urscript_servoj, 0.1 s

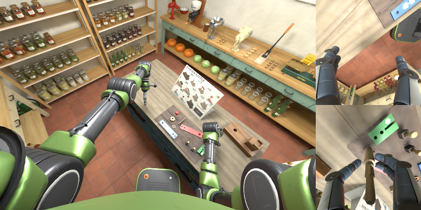R joints 12 -11 102 -38 -75 -109, 397 -357 104, 0 0 -100, -20 98 0, 32, tips 0 -25 145, 12 24 146, -12 24 146. L joints -8 61 13 6 -114 9, 670 125 233, 0 0 -100, -100 0 0, 126, tips 0 75 145, 12 -74 147, -12 -74 147. Torso joints 816. Base. Camera 105 3 988, 54 3 -84, 6 -100 0
servoj([0.2161, -0.1944, 1.7742, -0.6569, -1.3153, -1.8991]) # right
rq_move(190) # right
set_thumb([0.000, -0.025, 0.145]) # right
set_index([0.012, 0.024, 0.146]) # right
set_middle([-0.012, 0.024, 0.146]) # right
servoj([-0.1441, 1.0642, 0.2264, 0.1003, -1.9815, 0.1509]) # left
rq_move(0) # left
set_thumb([0.000, 0.075, 0.145]) # left
set_index([0.012, -0.074, 0.147]) # left
set_middle([-0.012, -0.074, 0.147]) # left
set_torso([0.816])
set_base([0.000, 0.000, 0.0000])

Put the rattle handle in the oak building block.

servoj([0.2152, -0.1949, 1.7741, -0.6570, -1.3152, -1.8978]) # right
rq_move(200) # right
set_thumb([0.000, -0.021, 0.145]) # right
set_index([0.012, 0.020, 0.146]) # right
set_middle([-0.012, 0.020, 0.146]) # right
servoj([-0.1441, 1.0696, 0.2150, 0.1001, -1.9758, 0.1503]) # left
set_base([0.000, 0.000, 0.0002])
